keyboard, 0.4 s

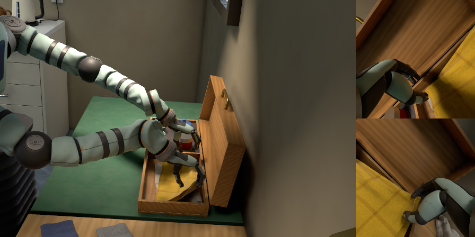R 80 621 973, 19 98 0, 98 -19 0, 32, tips 13 17 104, 18 61 105, 3 62 105. L 79 621 1177, 20 98 0, -98 20 -1, 32, tips 13 -17 104, 18 -62 105, 3 -62 105. Base. Camera 1483, 3 40 92, 100 -8 0

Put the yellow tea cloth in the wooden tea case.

R> a1 w1 L> a1 w1 x1
